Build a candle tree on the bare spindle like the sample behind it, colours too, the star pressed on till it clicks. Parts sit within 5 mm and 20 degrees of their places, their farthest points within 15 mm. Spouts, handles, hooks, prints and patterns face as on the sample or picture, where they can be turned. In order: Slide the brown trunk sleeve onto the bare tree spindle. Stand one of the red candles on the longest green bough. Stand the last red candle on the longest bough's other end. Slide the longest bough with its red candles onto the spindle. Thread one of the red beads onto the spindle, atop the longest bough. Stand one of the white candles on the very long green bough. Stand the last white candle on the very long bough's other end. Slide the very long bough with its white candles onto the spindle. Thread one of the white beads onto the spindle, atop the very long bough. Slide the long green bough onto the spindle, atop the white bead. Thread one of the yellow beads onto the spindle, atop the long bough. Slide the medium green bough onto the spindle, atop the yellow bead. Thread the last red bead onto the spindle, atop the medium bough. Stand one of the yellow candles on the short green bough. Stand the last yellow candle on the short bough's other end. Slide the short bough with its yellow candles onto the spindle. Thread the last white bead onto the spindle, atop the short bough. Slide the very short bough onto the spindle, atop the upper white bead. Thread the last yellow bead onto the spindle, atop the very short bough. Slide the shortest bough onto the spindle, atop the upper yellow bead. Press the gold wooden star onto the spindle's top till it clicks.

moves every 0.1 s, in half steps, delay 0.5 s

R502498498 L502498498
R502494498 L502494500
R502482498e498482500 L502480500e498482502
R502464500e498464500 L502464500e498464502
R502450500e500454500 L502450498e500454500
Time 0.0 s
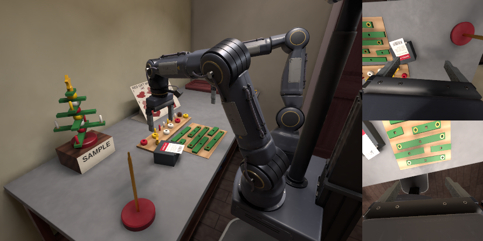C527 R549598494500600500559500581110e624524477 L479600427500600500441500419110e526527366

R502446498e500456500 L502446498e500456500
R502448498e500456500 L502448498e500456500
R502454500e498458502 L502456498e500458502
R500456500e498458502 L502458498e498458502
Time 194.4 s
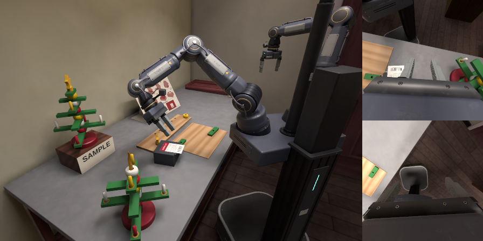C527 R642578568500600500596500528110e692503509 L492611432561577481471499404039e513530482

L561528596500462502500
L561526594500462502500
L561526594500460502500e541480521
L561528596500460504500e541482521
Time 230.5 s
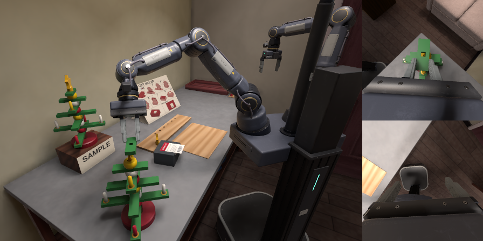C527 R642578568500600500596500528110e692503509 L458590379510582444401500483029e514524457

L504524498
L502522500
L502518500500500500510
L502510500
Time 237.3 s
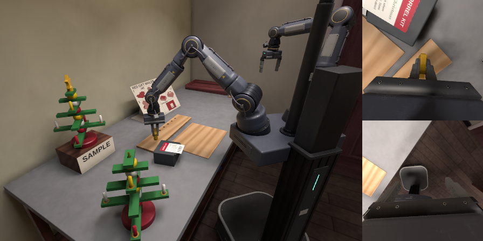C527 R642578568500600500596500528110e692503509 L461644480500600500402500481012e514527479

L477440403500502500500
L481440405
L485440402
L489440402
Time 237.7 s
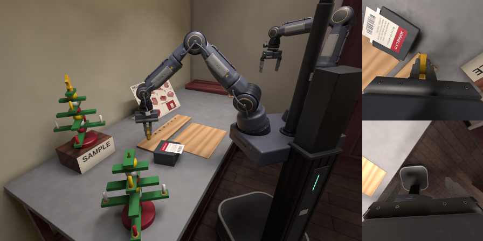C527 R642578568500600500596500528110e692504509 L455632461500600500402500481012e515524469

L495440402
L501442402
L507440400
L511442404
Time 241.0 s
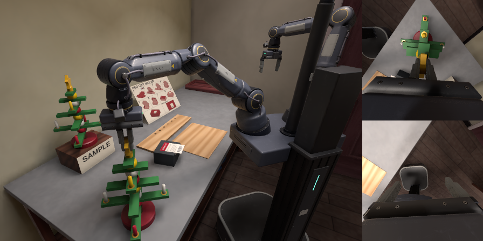C527 R642578568500600500596500528110e692503509 L458592373500600500402500483012e512534429

L504512500
L504502500
L504496500
L504494500
hold
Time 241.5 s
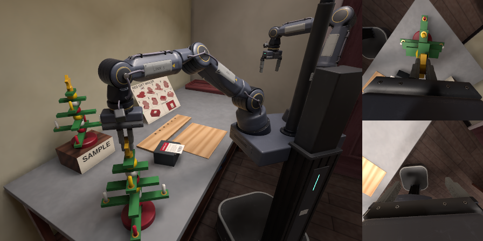C527 R642578568500600500596500528110e692503509 L458592373499600500402499483012e512534430

hold
L504496500
L504498500500500500516
hold
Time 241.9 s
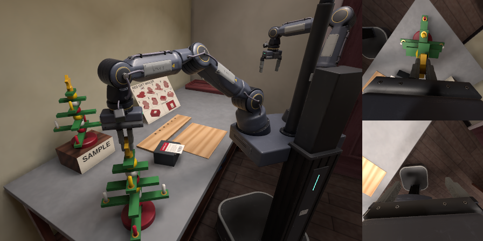C527 R642578568500600500596500528110e692504509 L458592373500600500402500483012e512534430

hold
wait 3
L500496500
L502480500
L502462500
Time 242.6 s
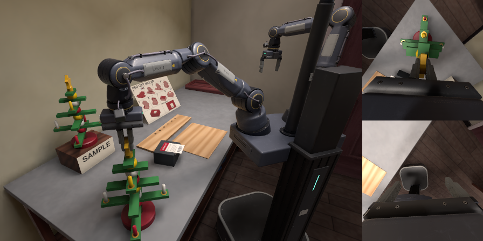C527 R642578568500600500596500528110e692504509 L458592373500600500402500483022e512534430

L502444500
L504436502500500500540
L510438514500500500540
L521446531500500500540
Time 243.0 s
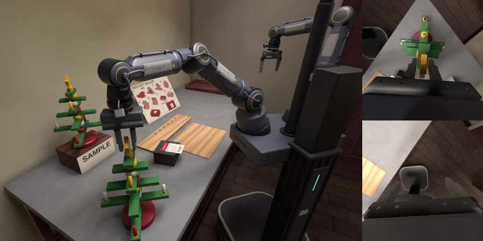C527 R642578568500600500596500528110e692504509 L458591373500600500402500483028e512534429

L536458559500500500540
L549472580500500500540
L555480588500500500540
L555484584500500500535
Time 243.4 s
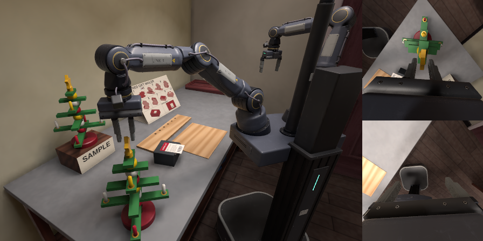C527 R642578568500600500596500528110e692504509 L458580373500600500402500483028e514532428

L542488563
L529490541
L515494520502500498500
hold
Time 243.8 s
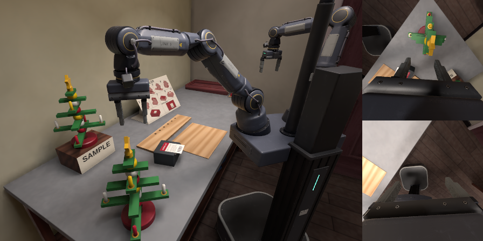C527 R642578568500600500596500528110e692504509 L466573386500600500402500483068e524517443

hold
hold
hold
hold
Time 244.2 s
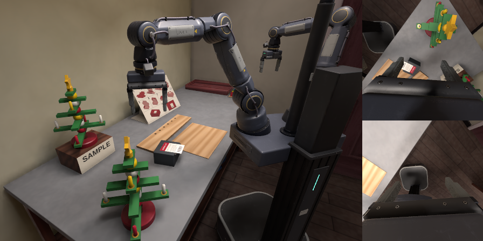C527 R642578568500600500596500528110e692504509 L474570398499600499402499482100e534509448

hold
hold
hold
hold
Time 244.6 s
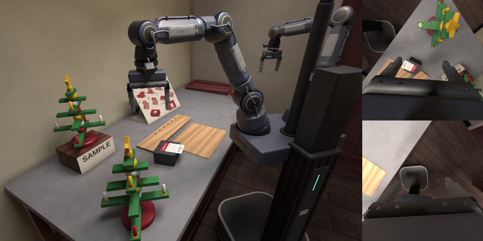C527 R642578568500600500596500528110e692504509 L474570398500600500402500483100e534509448

hold
hold
hold
hold
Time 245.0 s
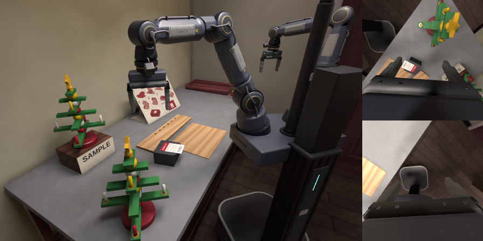C527 R642578568500600500596500528110e692504509 L474570398500600500402500483100e534509448

hold
hold
hold
hold
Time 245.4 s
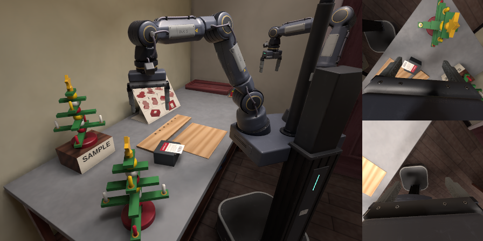C527 R642578568500600500596500528110e692504509 L474570398500600500402500483100e534509448

done
